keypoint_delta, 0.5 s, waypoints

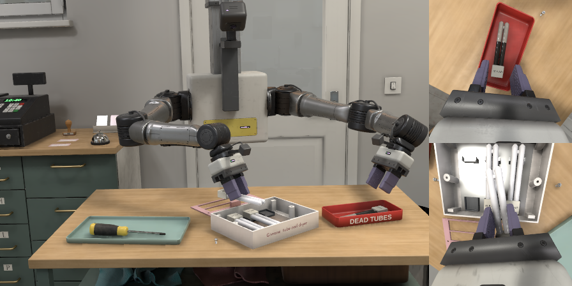R 53 407 1335, 36 87 -33, -66 0 -75, 26. L 445 403 1361, -53 82 -22, -39 0 92, 43. Base. Camera 496, -1 19 98, 100 3 0

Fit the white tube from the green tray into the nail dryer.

R611508511471499459498499503 L500500500500501500500500500 B500500500
